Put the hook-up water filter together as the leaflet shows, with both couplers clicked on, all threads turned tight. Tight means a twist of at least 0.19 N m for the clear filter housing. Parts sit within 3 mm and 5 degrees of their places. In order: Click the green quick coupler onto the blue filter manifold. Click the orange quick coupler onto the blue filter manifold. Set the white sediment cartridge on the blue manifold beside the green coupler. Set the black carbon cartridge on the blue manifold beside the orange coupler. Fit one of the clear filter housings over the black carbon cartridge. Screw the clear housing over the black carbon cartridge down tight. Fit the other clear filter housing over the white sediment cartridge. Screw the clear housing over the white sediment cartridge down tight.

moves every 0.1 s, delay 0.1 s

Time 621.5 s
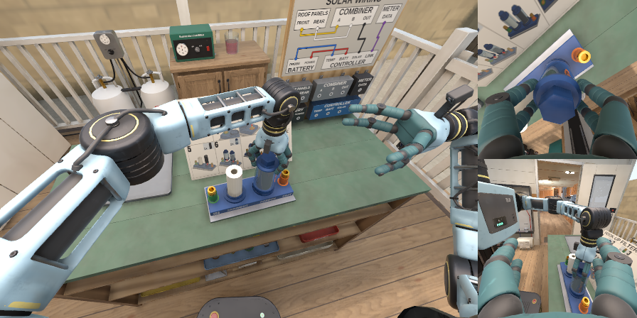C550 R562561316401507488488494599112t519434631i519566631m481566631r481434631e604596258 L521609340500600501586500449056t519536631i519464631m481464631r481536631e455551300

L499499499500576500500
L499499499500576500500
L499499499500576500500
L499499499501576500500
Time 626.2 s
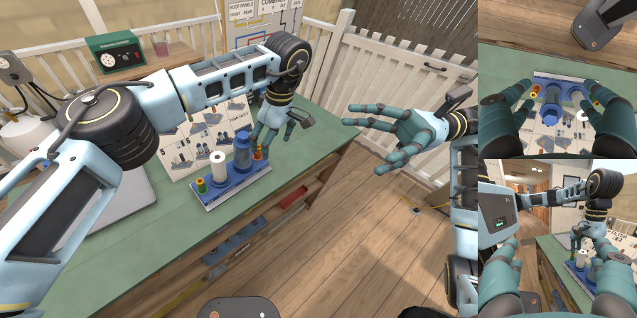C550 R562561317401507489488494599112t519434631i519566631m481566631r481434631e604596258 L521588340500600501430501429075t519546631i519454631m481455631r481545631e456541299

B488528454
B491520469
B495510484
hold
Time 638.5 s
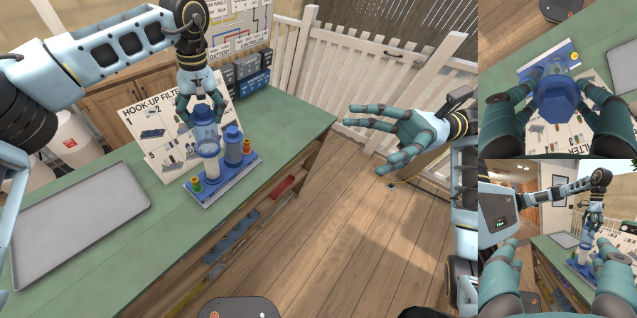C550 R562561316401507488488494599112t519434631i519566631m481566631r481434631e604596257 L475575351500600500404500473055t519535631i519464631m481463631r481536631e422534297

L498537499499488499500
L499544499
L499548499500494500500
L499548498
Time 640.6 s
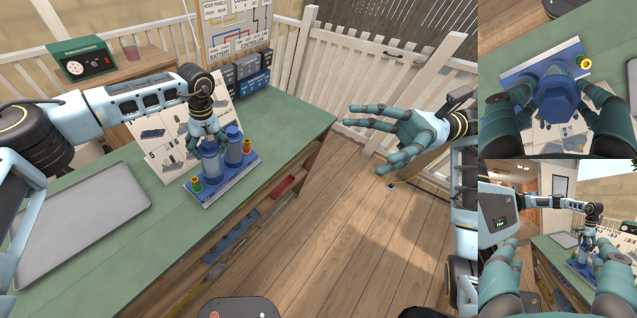C550 R562561316401507488488494599112t519434631i519566631m481566631r481434631e604596258 L475606351501600499404501471054t519535631i519464631m481463631r481536631e419547299

L499501499501571500500
L499502499501574500500
L499502499500576499500
L499502499500576499500
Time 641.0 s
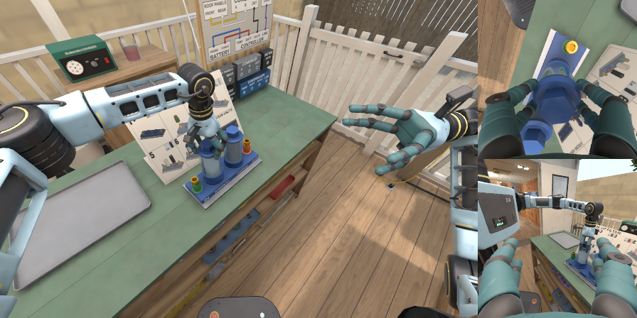C550 R562561316401507488488494599112t519434631i519566631m481566631r481434631e604596258 L475606351501600500415501552054t519535631i519464631m481463631r481536631e419548299

L499502499500576499500
L500502498501576500500
L500502498501576500500
L500502498501576499500
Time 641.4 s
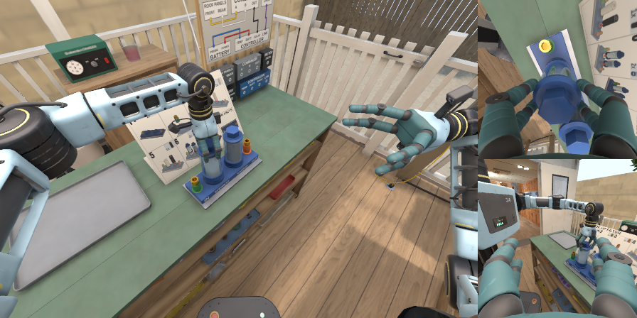C550 R562561316401507488488494599112t519434631i519566631m481566631r481434631e604596258 L475606352500600500480500598054t519535631i519464631m481463631r481536631e419549298

L500502498500576499500e500500499
L500502498500576499500
L499501497501576500500
L499502497501576500500
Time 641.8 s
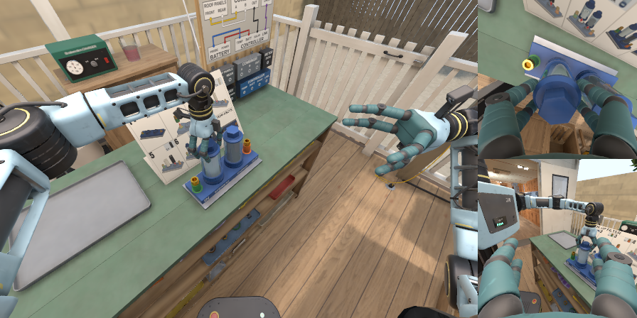C550 R562561316401507488488494599112t519434631i519566631m481566631r481434631e604596257 L475607352501600499549500587054t519535631i519464631m481463631r481536631e419548298

L499502497501576499500
L499502497500576499500
L499502497500576499500
L499502497501576499500
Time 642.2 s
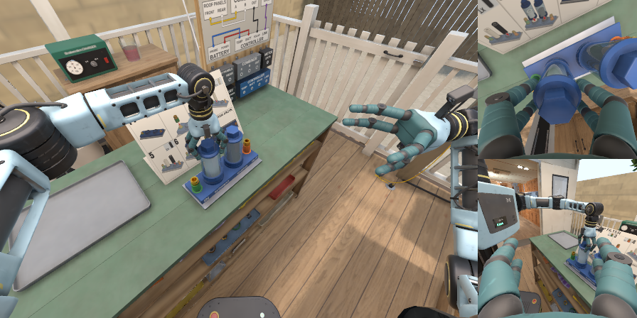C550 R562561316401507488488494599112t519434631i519566631m481566631r481434631e604596257 L475607351501600500597499525054t519535631i519464631m481463631r481536631e419549298

L499502497501576499500
L498502497501576499500
L498502497500576500500
L498502497500576500500
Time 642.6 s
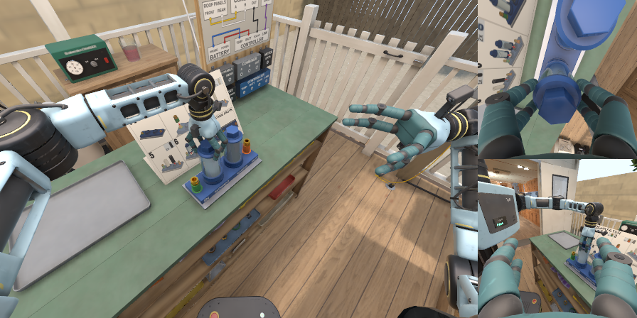C550 R562561316401507488488494599112t519434631i519566631m481566631r481434631e604596257 L475607351501600500584499446054t519535631i519464631m481463631r481536631e419549298

L498502498500576500500
L498502498500576499500
L498502498500576499500
L497502498500576500500
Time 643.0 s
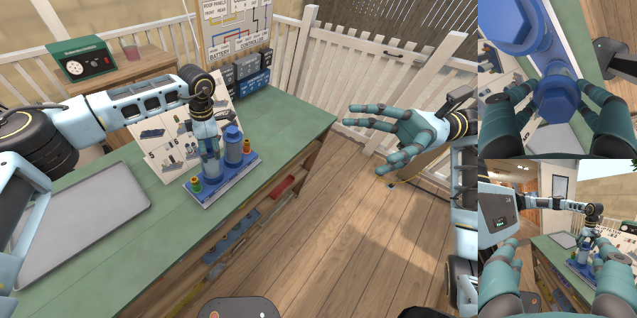C550 R562561316401507488488494599112t519434631i519566631m481566631r481434631e604596258 L475607351501600500509500400054t519535631i519464631m481463631r481536631e419550298

L498502498500572500500
L498502498500553500500
L498502499500531500500
hold
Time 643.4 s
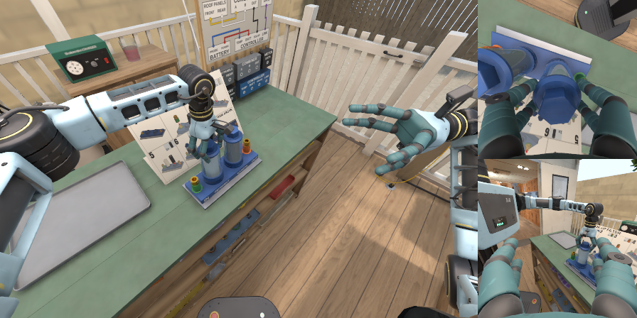C550 R562561316401507488488494599112t519434631i519566631m481566631r481434631e604596258 L475607351501600500450500413054t519535631i519464631m481463631r481536631e419550299

L498501499
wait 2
L498502499t500492499i500513498m500513498r500486497
L498502499500499499500t500497500i500504500m500505500r500495500
L498502499500497499500t500501500i500499500m500499500r500501500
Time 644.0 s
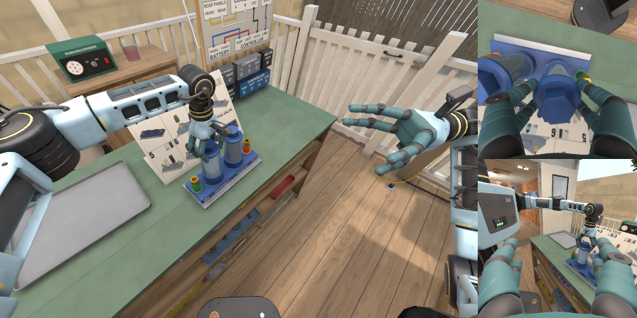C550 R562561316401507488488494599112t519434631i519566631m481566631r481434631e604596258 L475607351500600500445500417055t519535631i519464631m481463631r481536631e419550299

L498502499500493500500t500503500i500497500m500497500r500503500
L498502499500479500500t500505500i500495500m500495500r500505500
L498501499499463500500t500506500i500495500m500495500r500506500
L499499498499447500500t499505500m500498500r500504500e501497501
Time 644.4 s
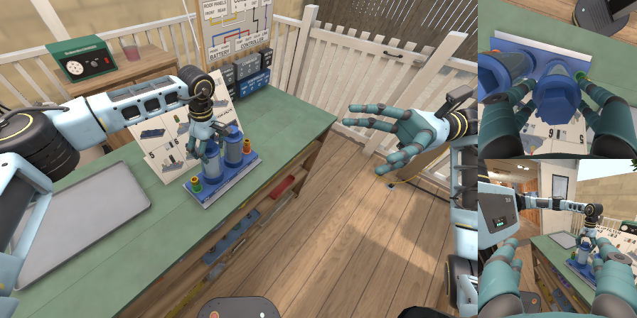C550 R562561316401507488488494599112t519434631i519566631m481566631r481434631e604596258 L475608351501600500451500413061t519538631i519461631m481460631r481539631e419551298

L499498498499435500500t499502500i500499500
L500498498500428500500
L499499499500425500500
L499500499500424500500
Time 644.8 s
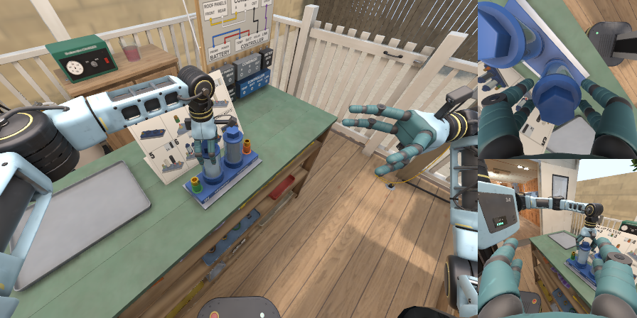C550 R562562316401507488488494599112t519434631i519566631m481566631r481434631e604596257 L475608351501600499521499402068t518542631i519458631m481457631r481542631e419550298

L498500499499424500500
L499500499499424500500
L499499498499424500500
L499499498499424501500
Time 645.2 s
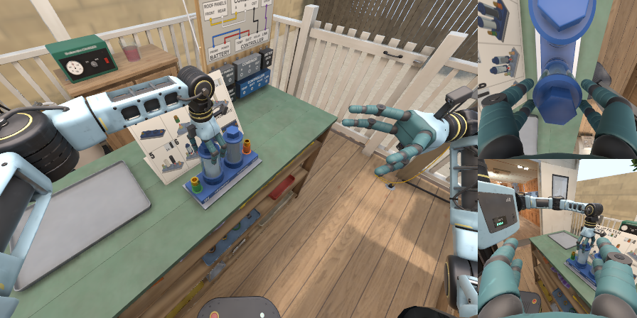C550 R562562316401507488488494599112t519434631i519566631m481566631r481434631e604596257 L475608351501600499586499449068t518542631i519458631m481458631r481542631e419550298

Re500501501 L499499498499424501500e502496501
L499499499500424501500
L499499499500424500500
L499498499500424500500
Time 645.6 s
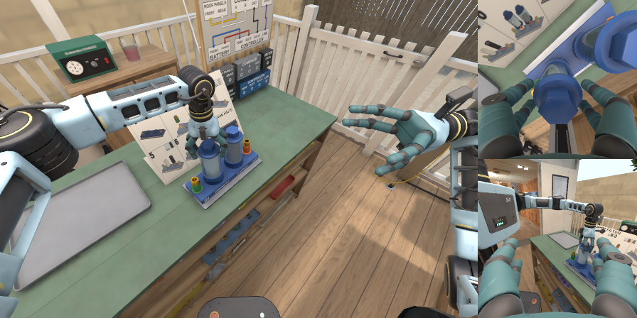C550 R562561316401507488488494599112t519434631i519566631m481566631r481434631e604596257 L475608351501600499598500519068t518542631i519458631m481458631r481542631e419549298

L499499499500424500500
L499499499499424500500
L499499499499424500500
L499499499499424500500
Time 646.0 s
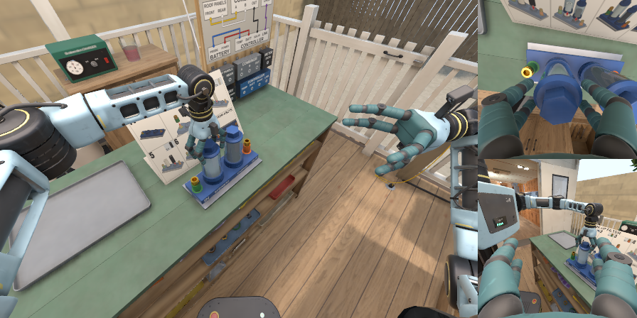C550 R562561316401507488488494599112t519434631i519566631m481566631r481434631e604596258 L475607351501600500553500585068t518542631i519458631m481458631r481542631e419549298

L499499498499424500500
L499500498499424500500
L499500498499424500500
L499499499499424501500
